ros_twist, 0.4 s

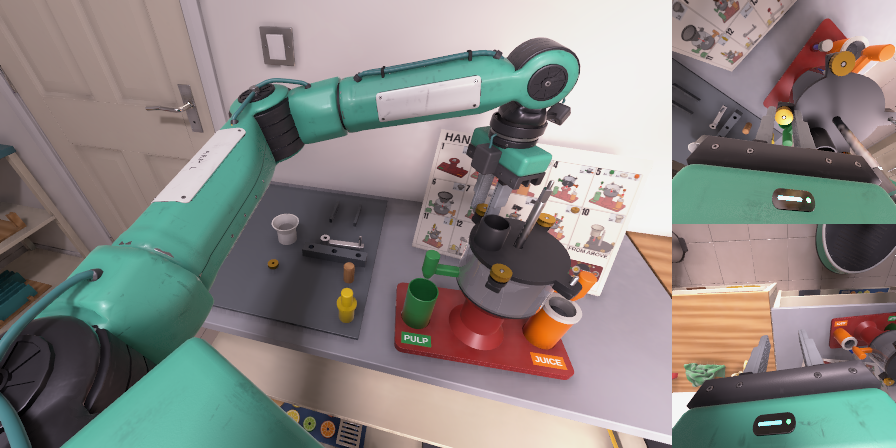R 545 -391 361, 0 0 -100, -50 87 0, 43. L 607 88 255, 0 0 -100, -60 -80 0, 25. Base. Head 36 40. Camera 124 49 565, 62 45 -64, 59 -81 0

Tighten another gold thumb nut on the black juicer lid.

right_twist: {linear: {x: 0.000, y: 0.000, z: 0.000}, angular: {x: 0.00, y: 0.00, z: 0.00}}
right_gripper: {position: 0.043}
left_twist: {linear: {x: 0.000, y: 0.001, z: 0.000}, angular: {x: 0.00, y: 0.00, z: 0.00}}
left_gripper: {position: 0.044}
cmd_vel: {linear: {x: 0.000, y: 0.000}, angular: {z: 0.000}}
head: {pan: 0.00, tilt: 0.00}
